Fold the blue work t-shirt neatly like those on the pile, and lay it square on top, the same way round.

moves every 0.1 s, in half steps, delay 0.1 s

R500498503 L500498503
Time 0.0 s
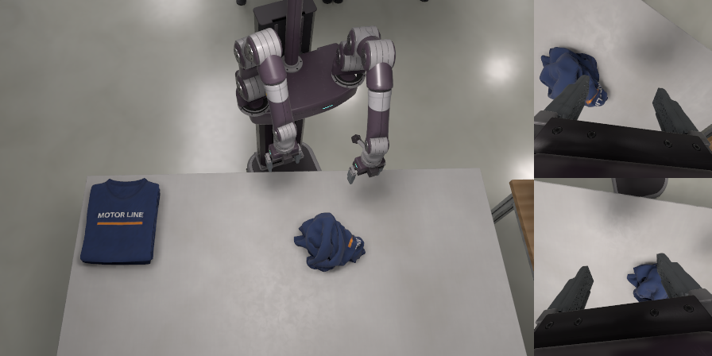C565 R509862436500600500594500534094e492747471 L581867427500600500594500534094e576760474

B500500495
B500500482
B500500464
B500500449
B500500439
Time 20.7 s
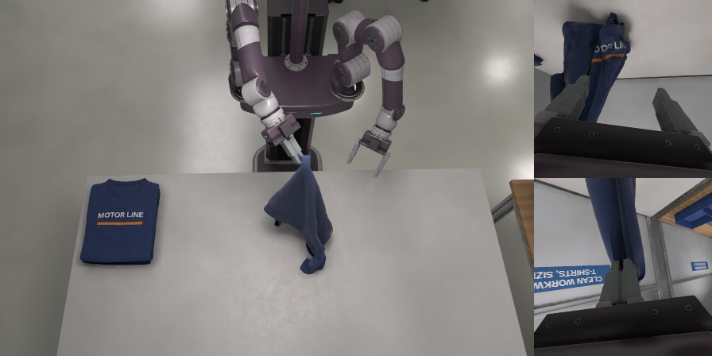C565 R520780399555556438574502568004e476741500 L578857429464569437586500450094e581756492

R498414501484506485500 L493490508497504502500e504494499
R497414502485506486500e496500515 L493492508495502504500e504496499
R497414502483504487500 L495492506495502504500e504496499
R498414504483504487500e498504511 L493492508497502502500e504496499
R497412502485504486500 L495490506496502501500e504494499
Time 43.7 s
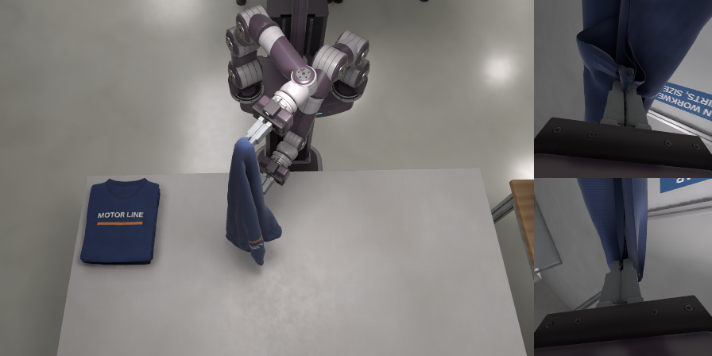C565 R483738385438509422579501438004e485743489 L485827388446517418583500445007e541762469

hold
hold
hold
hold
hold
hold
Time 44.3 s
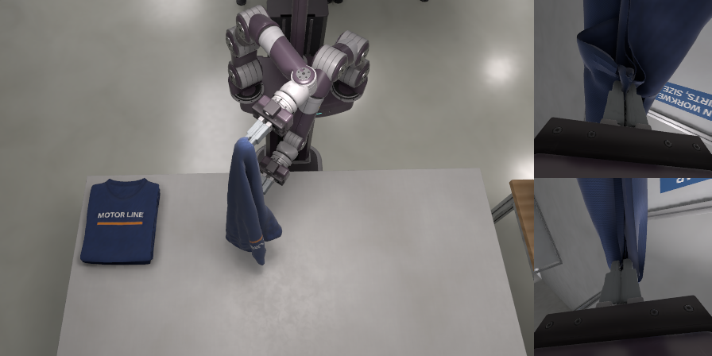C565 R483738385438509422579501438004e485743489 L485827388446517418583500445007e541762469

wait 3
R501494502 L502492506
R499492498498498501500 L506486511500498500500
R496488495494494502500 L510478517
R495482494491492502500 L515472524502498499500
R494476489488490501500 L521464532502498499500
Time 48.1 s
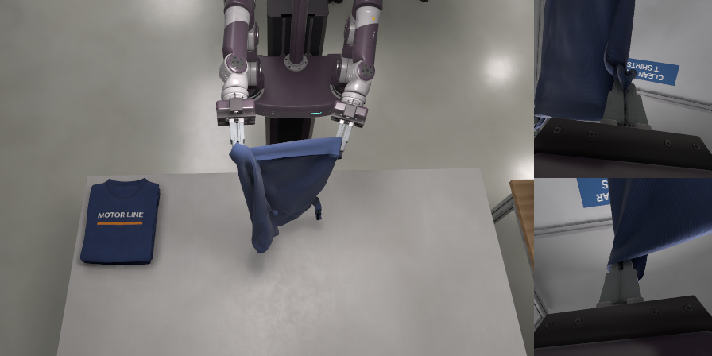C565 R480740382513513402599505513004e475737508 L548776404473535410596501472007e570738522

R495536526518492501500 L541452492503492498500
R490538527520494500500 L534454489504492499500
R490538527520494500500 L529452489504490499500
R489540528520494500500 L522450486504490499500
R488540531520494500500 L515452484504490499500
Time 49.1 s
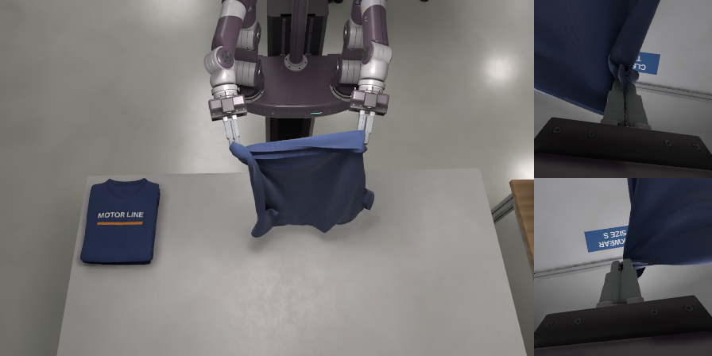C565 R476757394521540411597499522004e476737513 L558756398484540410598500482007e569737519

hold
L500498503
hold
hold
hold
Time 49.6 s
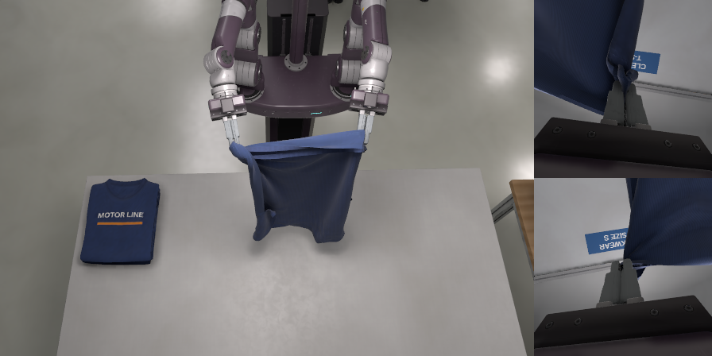C565 R476757395521541411597499522004e476737513 L557756398484540410598500482007e569737518

hold
hold
hold
hold
hold
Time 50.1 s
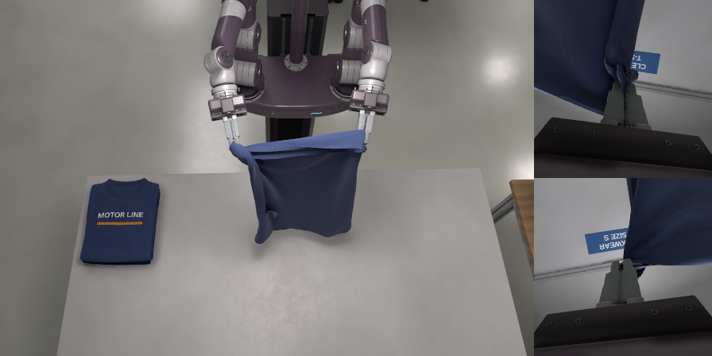C565 R476757395521541411597499522004e476737513 L557756398484540410598500482007e569737518

hold
hold
hold
hold
hold
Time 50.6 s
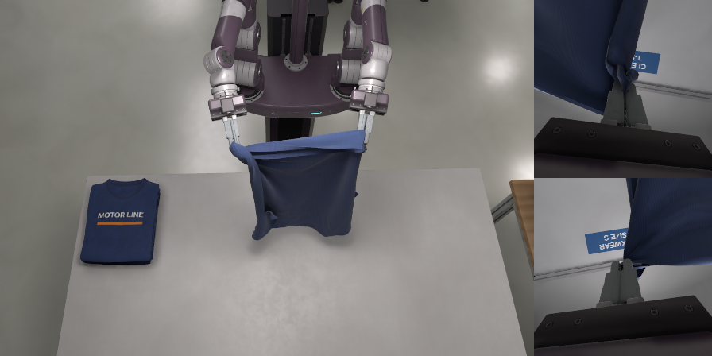C565 R476757395521541411597499522004e476737513 L557756398484540410598500482007e569737518

hold
hold
hold
hold
hold
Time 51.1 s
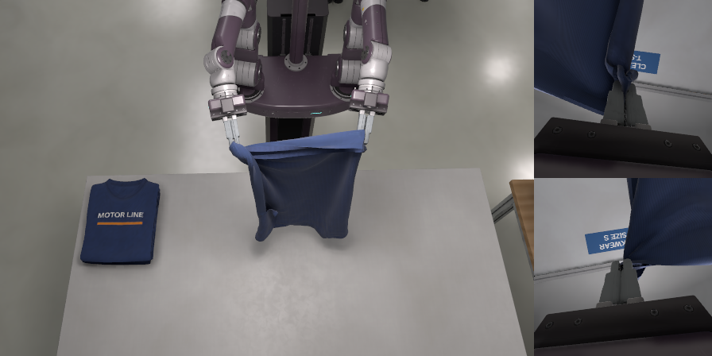C565 R476757395521541411597499522004e476737513 L557756398484540410598500482007e569737518

hold
hold
hold
hold
hold
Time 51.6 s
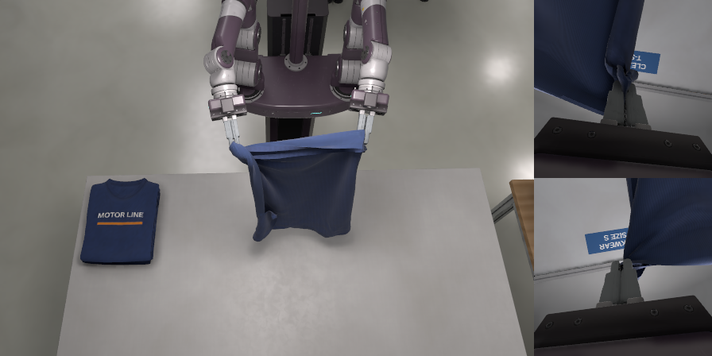C565 R476757395521541411597499522004e476737513 L557756398484540410598500482007e569737518

hold
hold
hold
hold
hold
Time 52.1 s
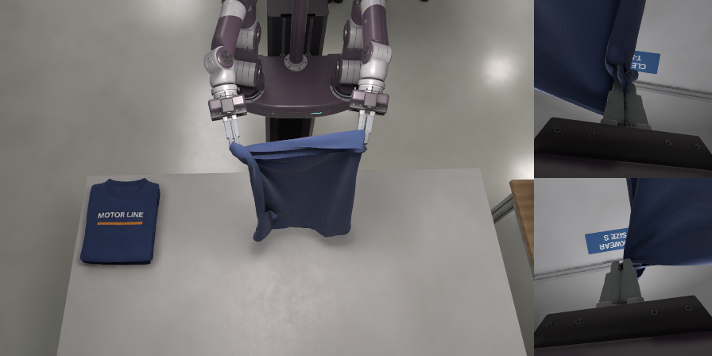C565 R476757395521541411597499522004e476737513 L557756398484540410598500482007e569737518

hold
hold
hold
hold
hold
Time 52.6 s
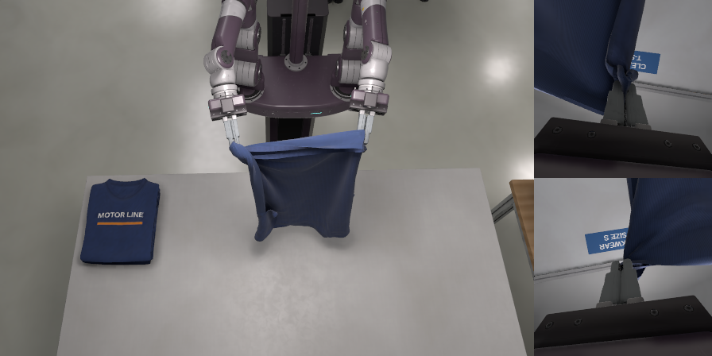C565 R476757395521541411597499522004e476737513 L557756398484540410598500482007e569737518

hold
hold
hold
hold
hold
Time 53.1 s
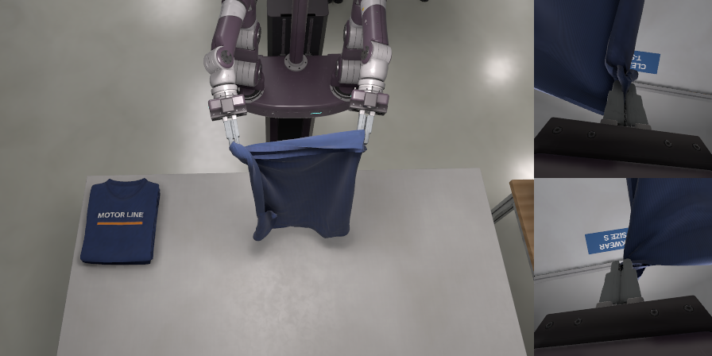C565 R476757395521541411597499522004e476737513 L557756398484540410598500482007e569737518

hold
hold
hold
hold
hold
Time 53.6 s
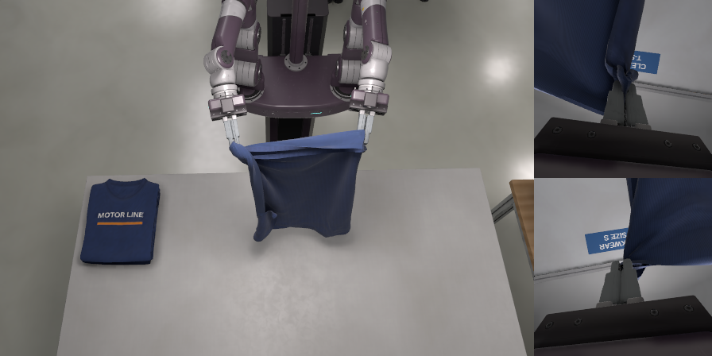C565 R476757395521541411597499522004e476737513 L557756398484540410598500482007e569737518

hold
hold
hold
hold
hold
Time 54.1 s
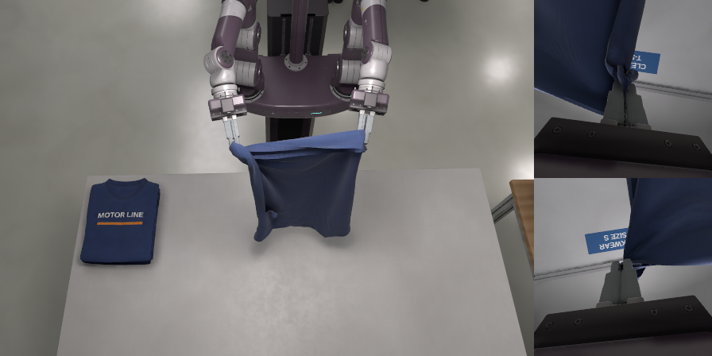C565 R476757395521541411597499522004e476737513 L557756398484540410598500482007e569737518

hold
hold
hold
hold
hold
hold
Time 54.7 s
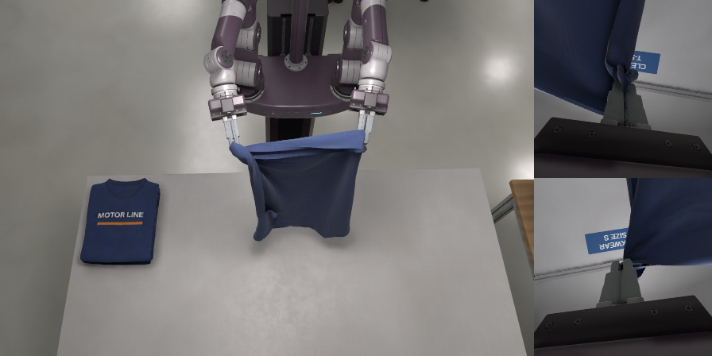C565 R476757395521541411597499522004e476737513 L557756398484540410598500482007e569737518

hold
hold
hold
hold
hold
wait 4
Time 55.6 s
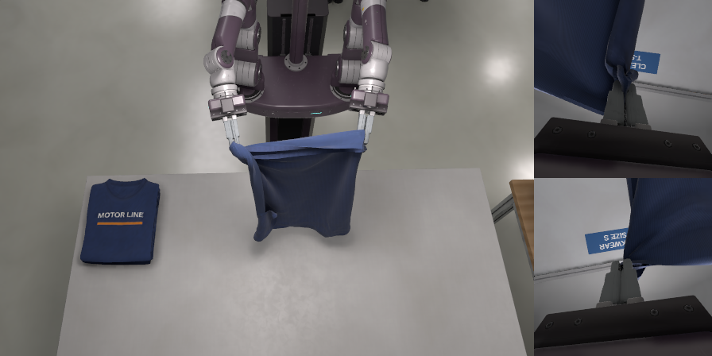C565 R476757395521541411597499522004e476737513 L557756398484540410598500482007e569737518

hold
hold
hold
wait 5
L501498502499500498500
L501498502499502496500
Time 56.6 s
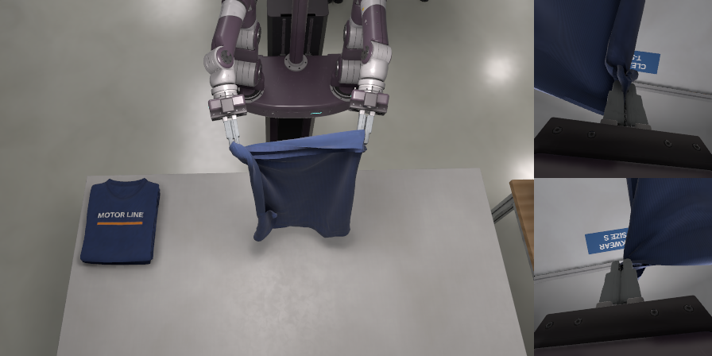C565 R476757395521541411597499522004e476737513 L557756398484540410598500482007e569737518

L501498502498506491500
R500496503 L503498500497510485500
R500494503 L504500502493514480500
R501494502 L504500502492518476500
R501494502 L504498502494518475500
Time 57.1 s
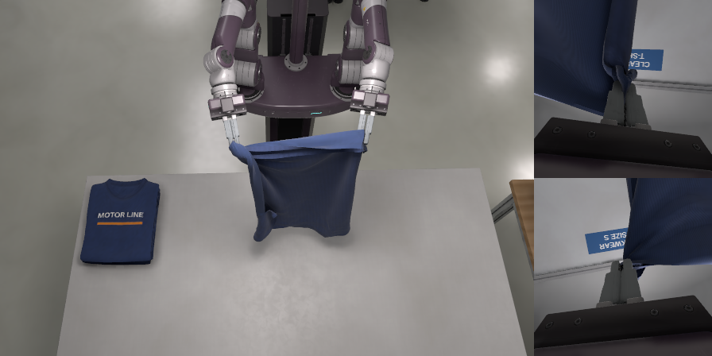C565 R476756395521541411597499522004e476737513 L558756397481539410596486474007e569737518

R500494500 L506498501494518475500
R498494501 L506500501493518473500
R500494503500498500500 L504500502493520473500
R500492503 L504500502493520473500
L504498502491518474500
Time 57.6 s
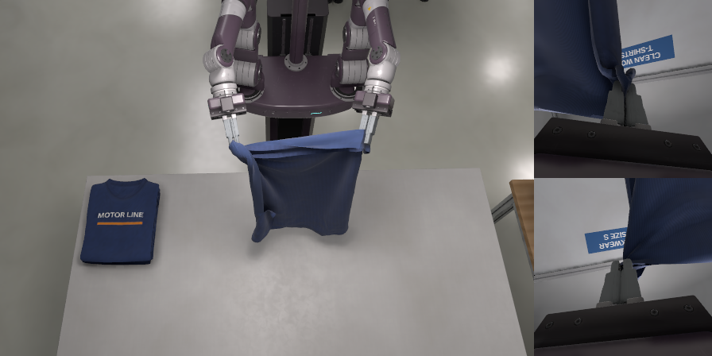C565 R476756395521541411597499523004e476737513 L559756397476539411585465461007e568737517

R501494502 L504500502491518474500
R501494502498500501500 L504500502493518473500
R501494502 L504500502493518473500
R501494502 L504498502494518475500
R500494503 L504500502494520475500
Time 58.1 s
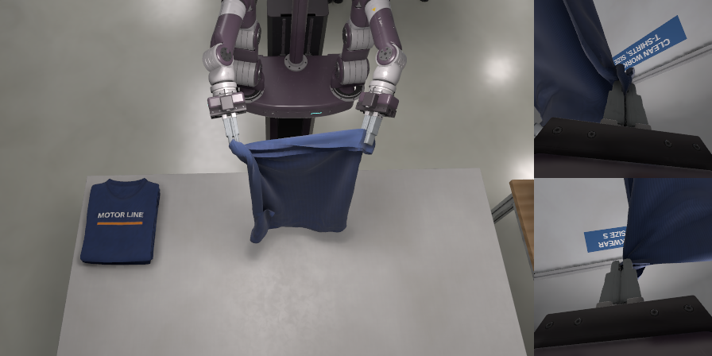C565 R476754395521541411597500523004e476737513 L560757397470540413564441451007e568737516

R500494503 L504500502493520473500
R501494502 L504500502493518473500
R500494500 L504500502491518474500
R498494501500498500500 L504500502491518474500
R500494503 L504500502494518475500
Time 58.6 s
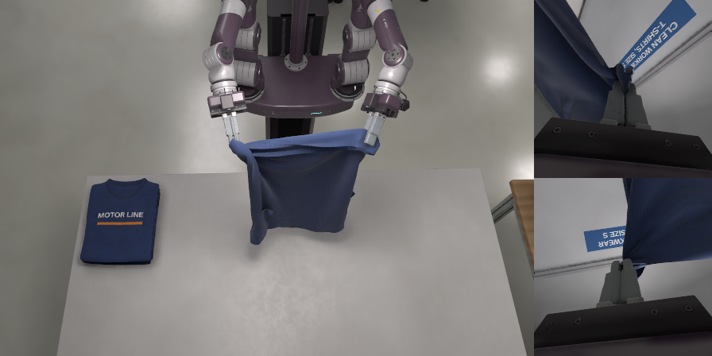C565 R476753395521541411597500523004e476737513 L561757397465542416539425447007e568737513

R500494503 L504500502494518475500
R501494502 L507502502493518473500
R501494502 L507500502493518473500
R500494503 L505500504494518475500
R500494503 L502500503493516478500
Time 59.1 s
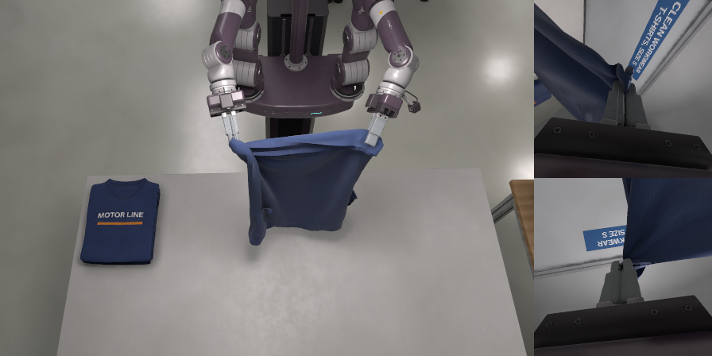C565 R476752395522541411597500524004e476737513 L562757398462545419511416447007e569737511

R500494503 L504500502494512482500
L501500502496508488500
L501498502498506494500
hold
hold
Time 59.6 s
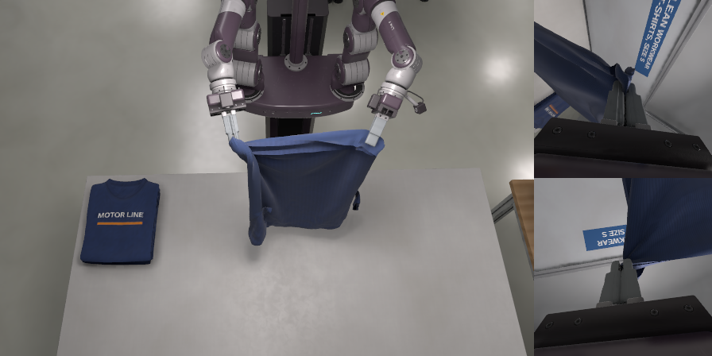C565 R476751395522541411597500524004e476737513 L563758398461547421496413450007e569737510

hold
hold
hold
hold
hold
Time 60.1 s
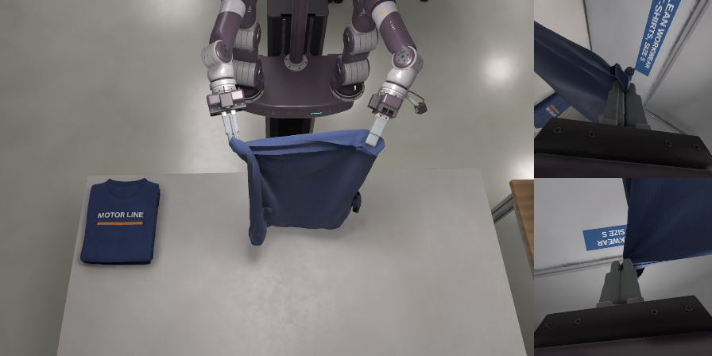C565 R476751395522541411597500524004e476737513 L563758398461547421496413450007e569737510

hold
hold
hold
hold
hold
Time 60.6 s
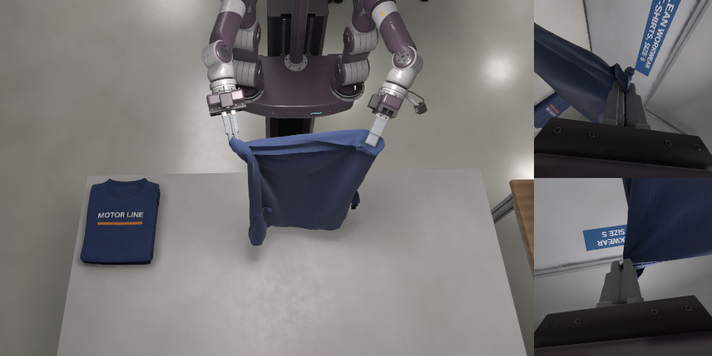C565 R476751395522541411597500524004e476737513 L563758397461547421496413450007e569737510

hold
hold
hold
hold
hold
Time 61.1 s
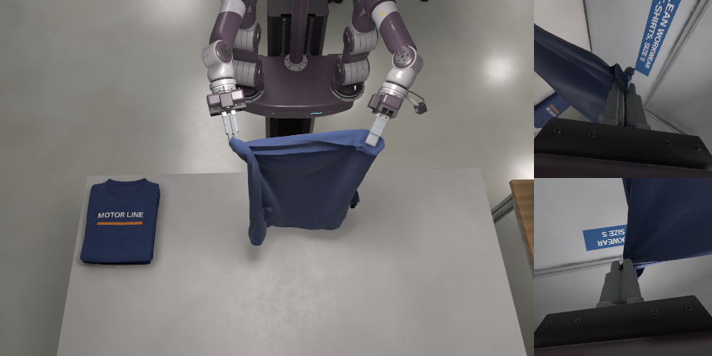C565 R476751395522541411597500524004e476737513 L563758397461547421496413450007e569737510

hold
hold
hold
hold
hold
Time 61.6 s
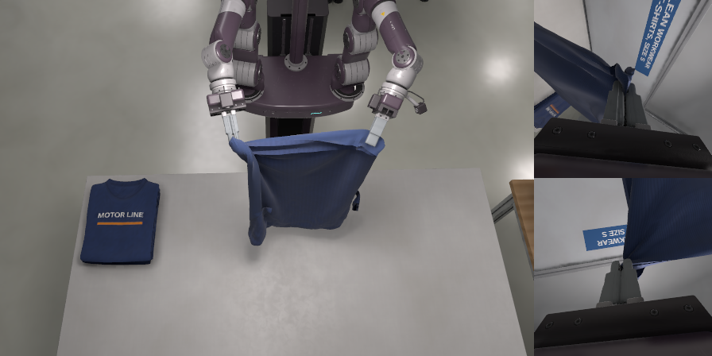C565 R476751395522541411597500524004e476737513 L563758397461547421496413450007e569737510

hold
hold
hold
R498498501
L502498503
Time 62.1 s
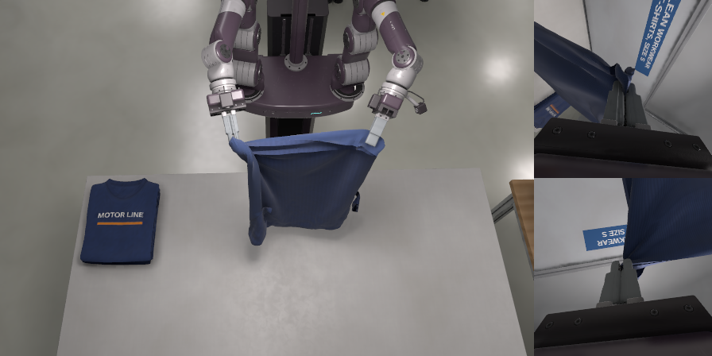C565 R476751395522541411597500524004e476737513 L563758397461547421496413450007e569737510

R497498502 L504498502
R494498502 L505498504
R491498502 L507498502
R491498502 L508498501
R491498502 L508498501
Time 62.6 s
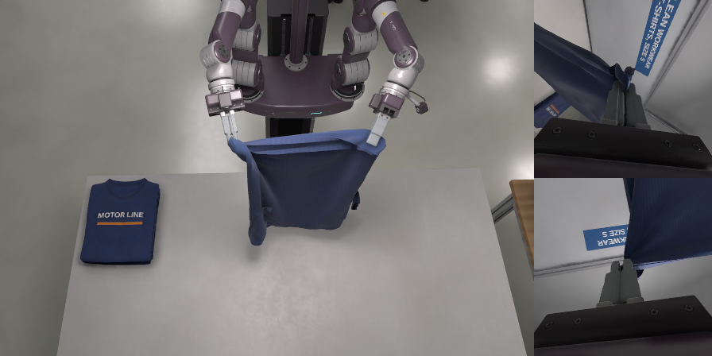C565 R475751395522541412597500524004e476737512 L564758398460547421496413450007e569737509

R491498502 L508498504
L507498502
R494500502 L505498504
hold
L502498503
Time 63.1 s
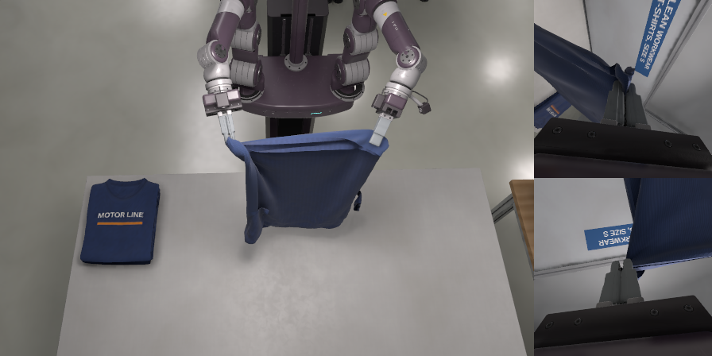C565 R473751395522541412597500524004e476737512 L565758398461547421496413450007e569737509

hold
hold
hold
hold
hold
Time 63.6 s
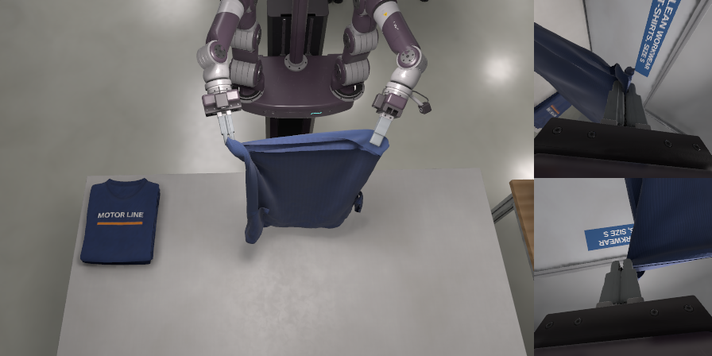C565 R473752395522541412597500524004e476737512 L566758398461547421496413450007e569737509

hold
hold
hold
hold
hold
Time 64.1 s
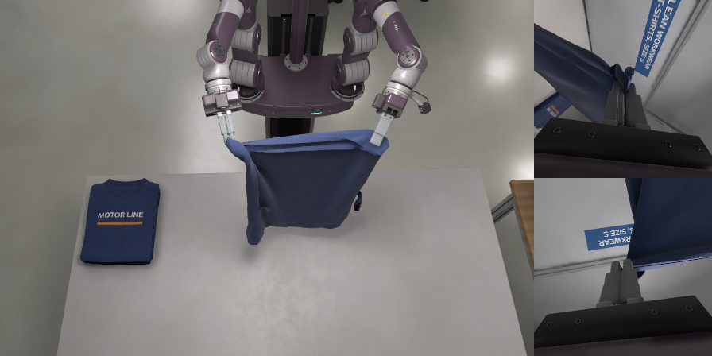C565 R473752395522541412597500524004e476737512 L566758398461547421496413450007e569737509

hold
hold
hold
hold
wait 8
B501494492
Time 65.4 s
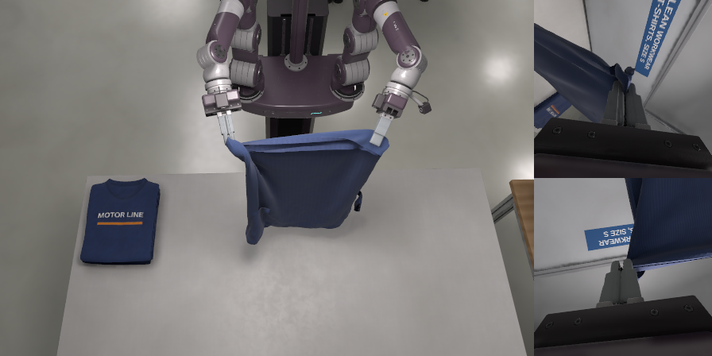C565 R473752395522541412597500524004e476737512 L566758398461547421496413450007e569737509

B501482478
B501468462
B501456447
B502447437
B502443432
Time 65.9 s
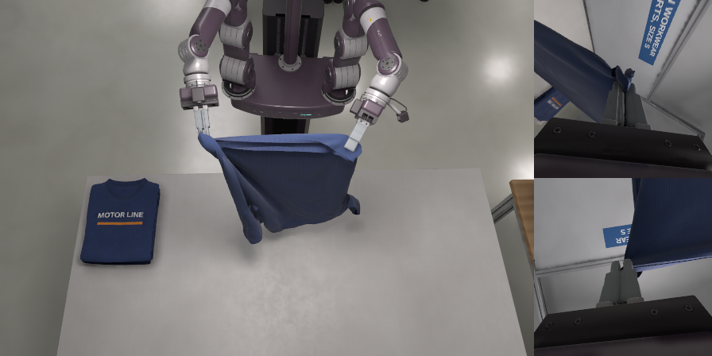C565 R444751401511541409599500512004e457737518 L536758392451547427490413451007e548737502

B501443431
B501447435
B501454444
R509494506 B501465457
B501478473
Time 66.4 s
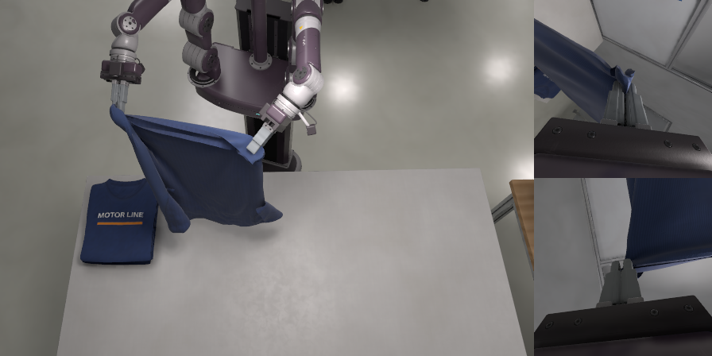C565 R388752423490541409599499489004e432737532 L476758393436547440478413455007e518737496

L515500497
hold
hold
hold
hold
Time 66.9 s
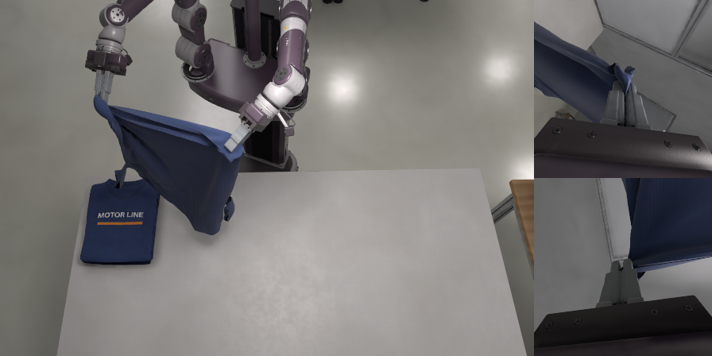C565 R384751426487541410599500486004e430737534 L471758393434547442478413455007e515737496

hold
hold
hold
hold
hold
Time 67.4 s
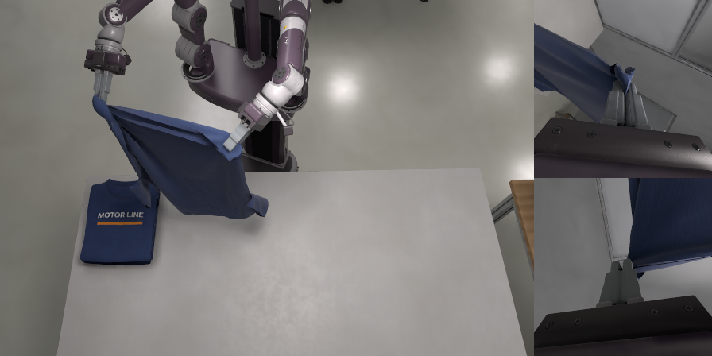C565 R383751426488541410599499486004e430737534 L469758394434547442477413456007e515737496

R501498502500500500500 L501498502
hold
hold
hold
hold
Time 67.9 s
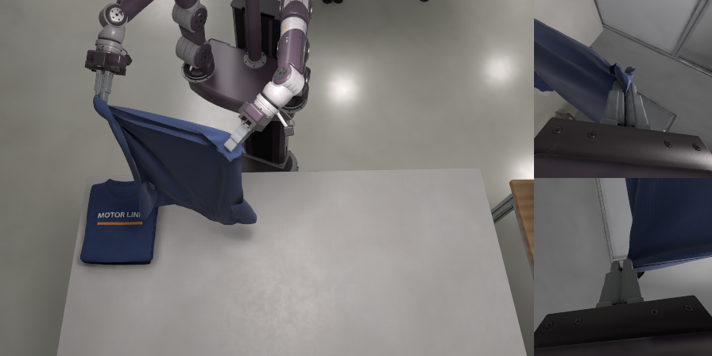C565 R383751426488541410599500487004e430737533 L470758394434547442477413455007e515737496

hold
hold
hold
hold
hold
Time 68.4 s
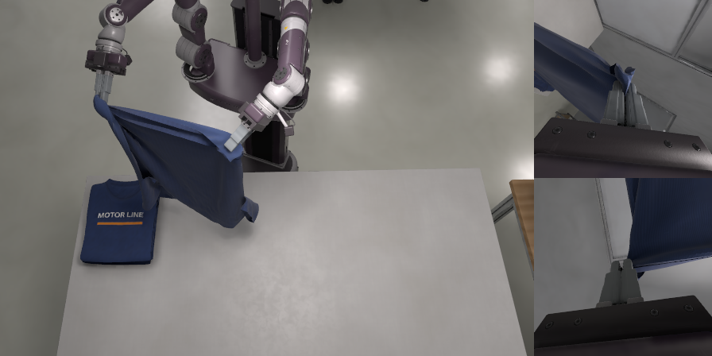C565 R383751426488541410599500486004e430737533 L470758394434547442477413455007e515737496

hold
hold
hold
hold
hold
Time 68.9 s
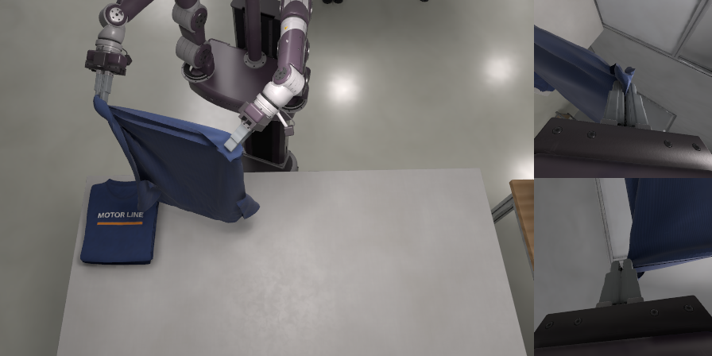C565 R383751426488541410599500486004e430737533 L470758394434547442477413455007e515737496

hold
hold
hold
hold
hold
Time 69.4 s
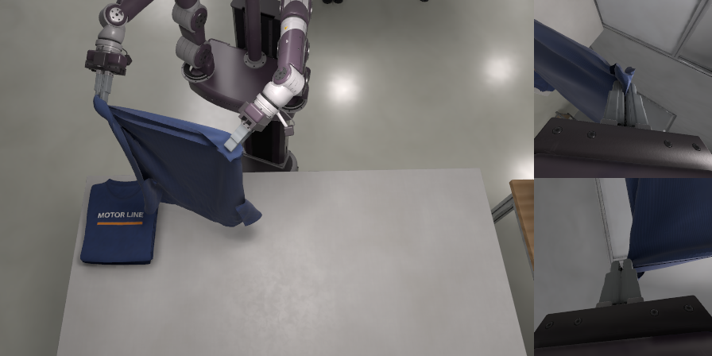C565 R383751426488541410599500486004e430737533 L470758394434547442477413455007e515737496

hold
hold
hold
hold
hold
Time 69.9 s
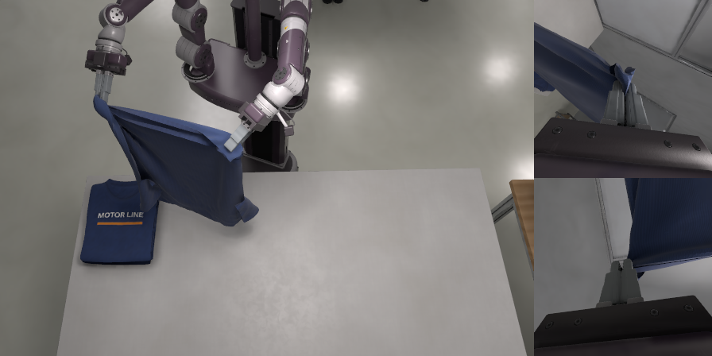C565 R383751426488541410599500486004e430737533 L470758394434547442477413455007e515737496

hold
hold
hold
hold
hold
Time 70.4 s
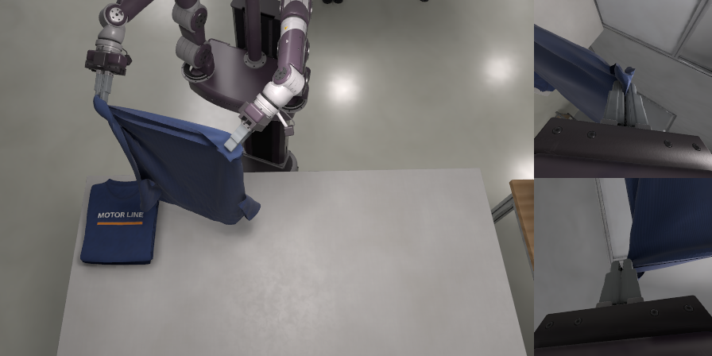C565 R383751426488541410599500486004e430737533 L470758394434547442477413455007e515737496

hold
hold
hold
hold
hold
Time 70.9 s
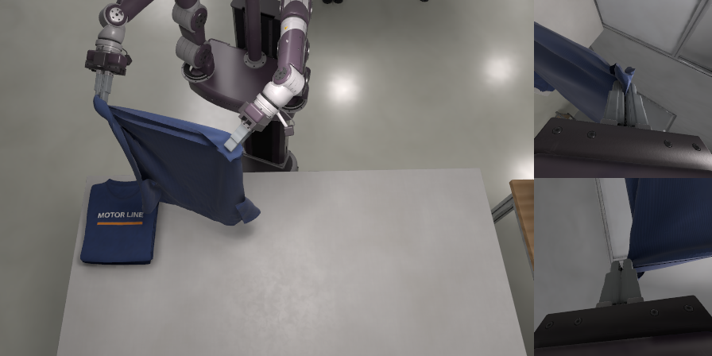C565 R383751426488541410599500486004e430737533 L470758394434547442477413455007e515737496

hold
hold
hold
hold
hold
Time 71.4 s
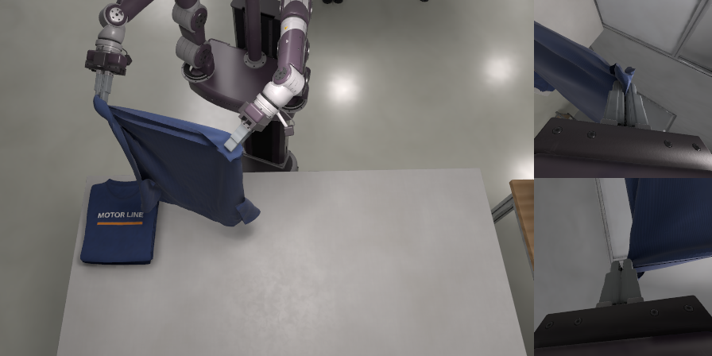C565 R383751426488541410599500486004e430737533 L470758394434547442477413455007e515737496

R501498504 L500498500
R503498508499502498500 L496500495497500500500
R504500512496506495500 L492500486
R505500514497508492500 L487500479496502498500
R510502517497508492500 L482502469493504498500
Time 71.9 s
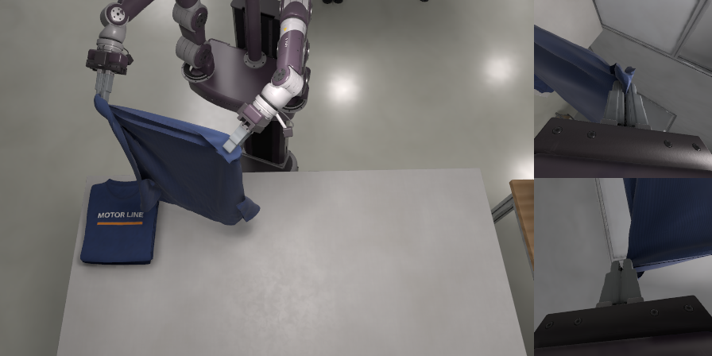C565 R384752427487540409599497484004e431737535 L468758392434547441477413456007e515737493

R513504521497510490500 L477502462492504499500
R514502522496510488500 L473504460492504499500
R514502522496510488500 L472502461490504497500
R515502524496510488500 L473502463489502498500
R517502523496510488500 L473502463489502498500
